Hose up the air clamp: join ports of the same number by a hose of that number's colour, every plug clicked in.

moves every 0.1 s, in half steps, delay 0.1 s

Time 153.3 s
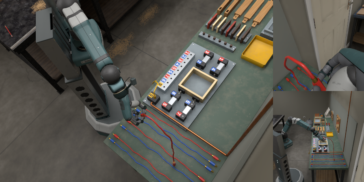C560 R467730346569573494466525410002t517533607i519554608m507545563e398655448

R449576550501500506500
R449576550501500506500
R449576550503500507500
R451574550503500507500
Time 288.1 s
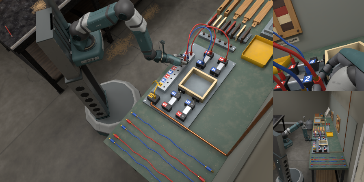C560 R528798465576549542553491415002t518535605i518557608m507545563e452692470

R500508500t502519490i505479483
hold
hold
hold
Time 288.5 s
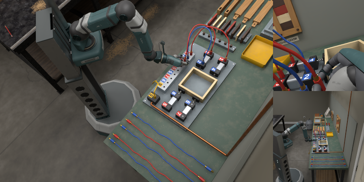C560 R528799465576549542553491415002t518535605i519557608m507545563e452693470

hold
R498506498
R496512497
R494516497500500502500
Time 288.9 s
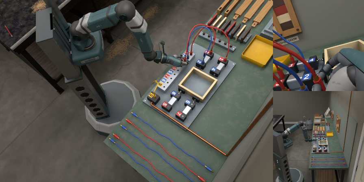C560 R528800465577549542552491415002t518535605i519557608m507545563e453694470

R494518499
R496514499
hold
hold
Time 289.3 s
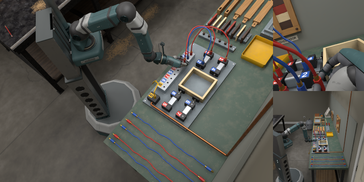C560 R528801465577549542552491415002t519535605i519557608m507545563e453695469

hold
hold
R498504500t501516492i504481485
R500500500500500500500t500507498i501491495
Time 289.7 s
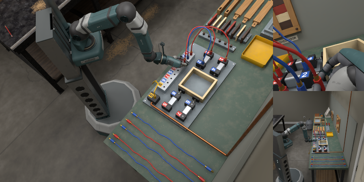C560 R528801465576549542552491415002t519535605i519557608m507545563e453695469

R498490498t500499500i500501500
R496480499t500497500i500503500
R498476500t501496500i500504500
R496480499t501496500i500503499
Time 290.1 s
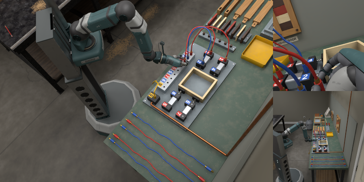C560 R527798465577549542552491415005t518532606i518560608m507545563e452693470

R498490500i500504500m500500501
Rt499500500m500499505
Ri499502500m500500506
Rm500500506
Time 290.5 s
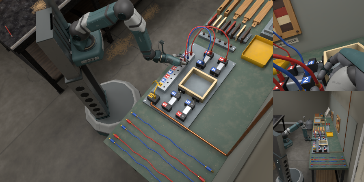C560 R527796465577549542552491415009t518530606i518564608m507544567e451690470

Rm500500506
Rm500499505
Rt500505501i501495500m500499504
R500498502
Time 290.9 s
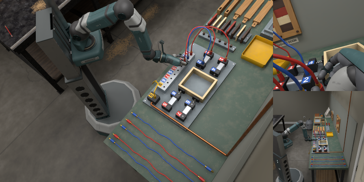C560 R527797465577549542552491415009t518530606i518564608m507544573e451690470

R502498502t500504500i501495500
Rt500502500i500495500
R500500500i500495500
Rt500497500i500495500
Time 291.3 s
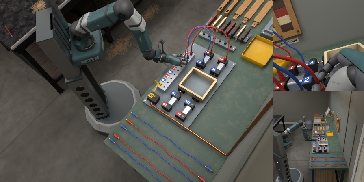C560 R527796465576549542552491415001t518535607i518558608m507543574e451690470

Rt500500498i500497498
Rt501508495i502493495m500500498
R500502500t502514492i503488491m500500497
R502506500t502516491i503485490m500500497
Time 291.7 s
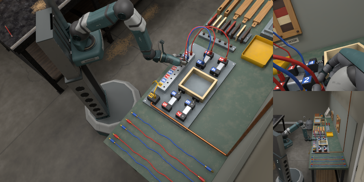C560 R527796465576549542552491415000t518536605i519554607m507543572e451690470

R502512500t502516492m500500497
R500522502i503486491m500500497
R499528504m500500497
R497534504m500500497
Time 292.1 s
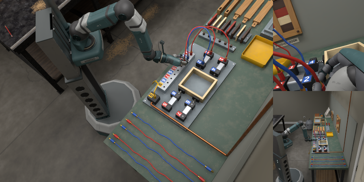C560 R528798465577548542552490415000t519537604i519554606m507543569e452692470

R498532502m500500497
R497526504502500502500
Rm500500497
hold
hold
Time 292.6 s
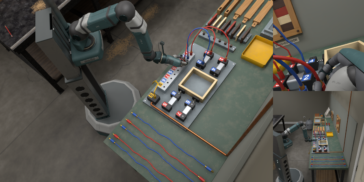C560 R528799465577548542552490415000t520538603i519555606m507543564e453694470

R498514500t500510497i502488495
R498502498502502500500t497497506i499502503m500500504
R486494489500504498500t498481509i497520507m500500506
R469484480500504500500t497476509i496527506m500500506
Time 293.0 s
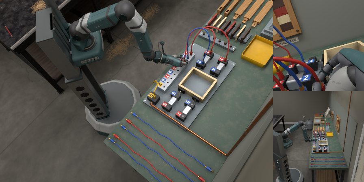C560 R527798465577548542552490415000t519536606i518556608m507543566e452693470

R456464476497504506500t497475505i497525504m499500506
R451448477494504509500t497487501i499513501m499500505
R468462488495502507500i500504500
R489488496t499500499
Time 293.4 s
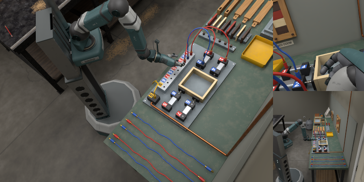C560 R518790460576553538550490414037t515511613i515583614m506543574e445681468

Ri500499500
hold
hold
hold
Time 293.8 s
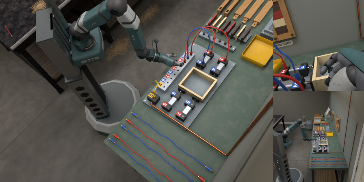C560 R518790460576553538550490414036t515512612i515582614m506543574e445681468

hold
R502500502
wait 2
R500502500
hold
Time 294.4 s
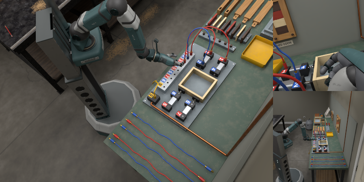C560 R518790460576553538550490414036t515512612i515582614m506543574e445681468

hold
R475462494494500511500
R450424485488498522500
R437414477485498526500
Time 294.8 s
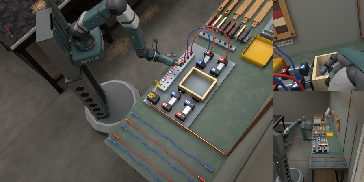C560 R514785459572559536551490414036t515512612i515582614m506543574e436671468

R437424468487500528500
R437440456487502528500
R434452446485502528500
R434468436487504530500
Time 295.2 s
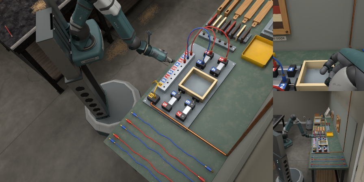C560 R500770451559575529552492415036t515512612i515582614m506543574e413654470

R436482426489504530500
R437494420489506528500
R438500416491506527500
R438502416491506527500
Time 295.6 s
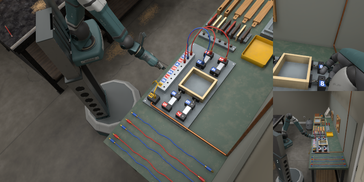C560 R485767435543588521551496414036t515512612i515582614m506543574e402650470

R438502416494506525500
R438502414495506526500
R436502412497504526500
R436504412499504526500
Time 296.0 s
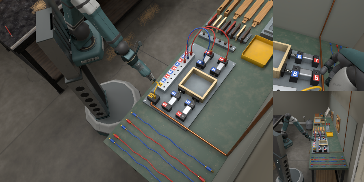C560 R471768417526595516548502412036t515512612i515582614m506543574e398649466

R436508414502502525500
R436518416502500525500
R437534422502498523500
R441554433502496521500
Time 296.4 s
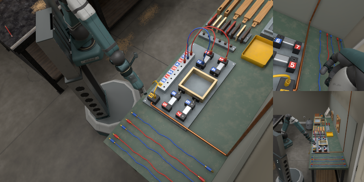C560 R459770402510598517546511412036t515512612i515582614m506543574e398651461

R449570446503494519500
R458586464502492514500
R467594480500490512500
R473590489500490510500
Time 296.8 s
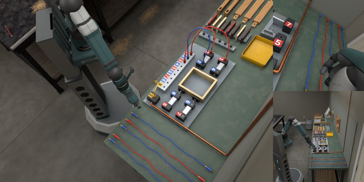C560 R448785391496598520548519414036t515512612i515582614m506543574e403658447

R477582492499492508500
R483564495499494504500
R488542498499496504500
R494520499
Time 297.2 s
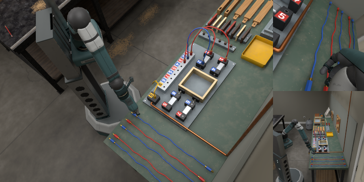C560 R443803389488597519552523418036t515512612i515582614m506543574e409668435

hold
hold
hold
R500500500
R502502498
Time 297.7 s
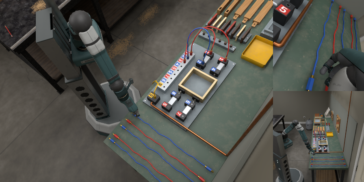C560 R443805389488597519552523418036t515512612i515582614m506543574e409669434

R514508488500498500500
R529516475500496500500
R543526463500496500500
R550530458500496500500
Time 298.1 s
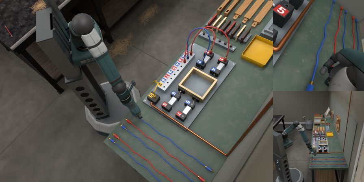C560 R447808385487597519554523419036t515512612i515582614m506543574e411671432

R543530463
R533528473498498500500
R519524485
R505520497
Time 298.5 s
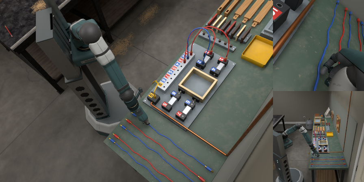C560 R456815377487597519556523420036t515512612i515582614m506543574e417682426

R485512514
R467504529500502500500
R452504542502504500500
R445504549502504500500
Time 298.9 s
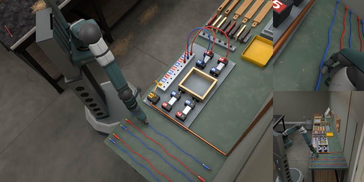C560 R450816382488598518555522419037t515512612i515584613m506543574e415680427

R440504550502506500500
R440504550502506500500i500497500
R440504550502506502500
R443504549i500496500
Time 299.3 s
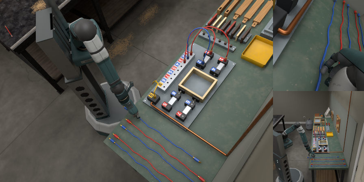C560 R440816391489598518552521417037t515512612i515584613m506543574e412676428

R452504540502504502500
R462504530
R478502519504504501500
R490502508
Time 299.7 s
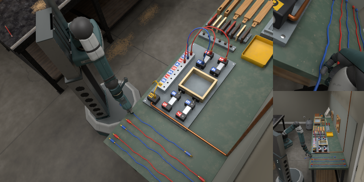C560 R431816398489598518550521416036t515512612i515582613m506543574e409673429

R495502503502500502500i500498501
hold
hold
hold
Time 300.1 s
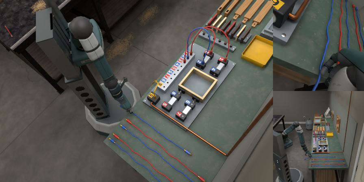C560 R431816399489598519549522416036t515512612i515582613m506543574e409673430

hold
hold
hold
Ri499499500
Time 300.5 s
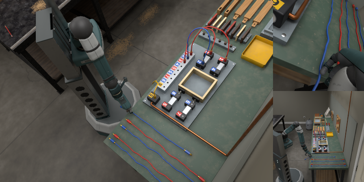C560 R431816399489598519549522416036t515512612i515581613m506543574e409673430

hold
hold
Ri500500501
hold
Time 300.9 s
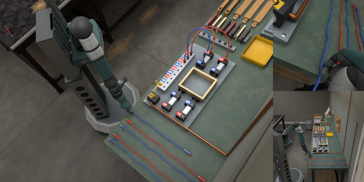C560 R431816399489598519549522416036t515512612i515581613m506543574e409673430

hold
hold
Ri500501500
hold
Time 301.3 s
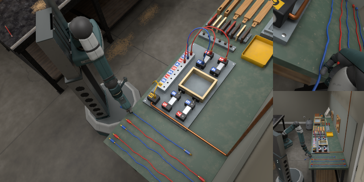C560 R431816399489598519549522416036t515512612i515581613m506543574e409673430

hold
Ri500501501
hold
hold
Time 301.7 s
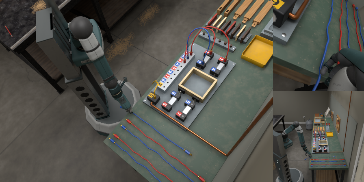C560 R431816399489598519549522416036t515512612i515582613m506543574e409673430

hold
hold
R493486503502504500500t501508494i501491494
R489474506504510499500t502512494i502489494
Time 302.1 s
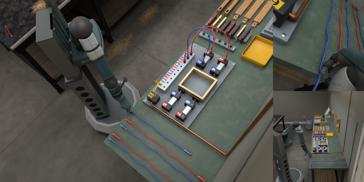C560 R430815399489598519548522415034t515513611i515581613m506543574e408672430

R483484507509518497500i502490495
R477502504513528498500t501505498i501493498
R476516500515532497500i500496500
R475520502515534497500i500497500
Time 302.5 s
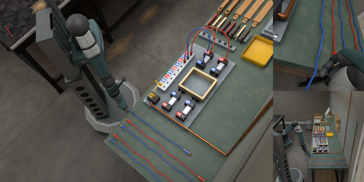C560 R426814401496596529532529410018t517523606i517569607m506543574e405671430

R475518502515534497500
R475518502513532498500t500502500
R473520503513532498500t501504499i501495498m500500499
R473520503513534498500t501503500i500499500m501500500
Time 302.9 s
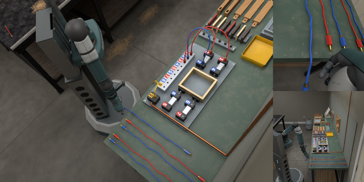C560 R422818402507592539510538408016t517525606i517567608m506543574e403673426

R475520502513534498500t501505499i501495498m500500499
R475520502511534498500t500500501i499502501m500500501
R475518502511532498500
R477516504510528500500
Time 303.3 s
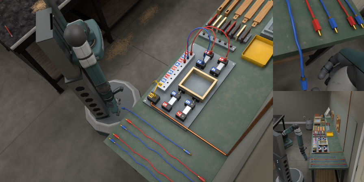C560 R417822402518589543489545411012t517528606i518565607m506543574e402676423

R483512503508522499500i500501500
R487508502504516499500
hold
hold
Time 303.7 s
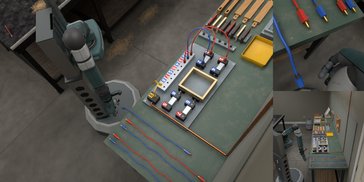C560 R414824403525586544476549416014t517526607i517567608m506543574e400678420

hold
hold
R500500500502500500500
R498500500
R498500500500500500500
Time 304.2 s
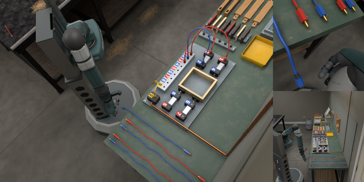C560 R414824403524586545476550417014t517526607i517567607m506543574e400678420

hold
hold
R510516502494498497500
R520532503489496496500
